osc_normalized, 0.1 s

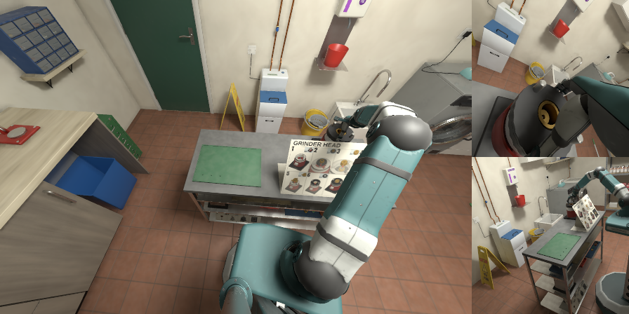R 739 -194 166, 0 0 -100, 96 -29 0, 96, tips 16 -25 116, 22 117 117, 4 115 121. Base. Camera 9 192 796, 55 15 -82, 27 -96 0

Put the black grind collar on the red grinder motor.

[-0.002, -0.001, -0.013, 0.000, 0.000, 0.000, -1.00, 0.000, 0.000, 0.000, 0.000, 0.000, 0.000, 0.000, 0.000, 0.000, 0.000, 0.000, 0.000]
